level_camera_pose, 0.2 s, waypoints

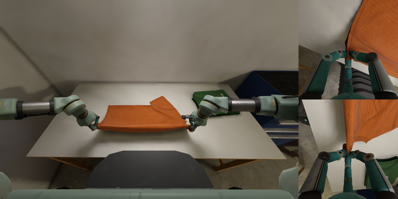R 279 595 310, 0 100 9, 50 -8 86, 0, tips 0 -12 145, 3 4 142, -7 3 144. L -348 594 308, -1 100 9, 50 -8 86, 2, tips 0 10 144, 6 -5 143, -8 -5 143. Base. Head 0 48. Camera 1545, 0 74 67, 100 0 0
R570649327500600509550492586000t500500500i500500500m500500500 L413648327499600509550492586002t500500500i500500500m500500500 B500500500 E500500

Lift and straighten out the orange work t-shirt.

R570654322500600507550494587011t500519489i483488485m522488483 L413653322499600507550494586011t500482490i480513484m522513483
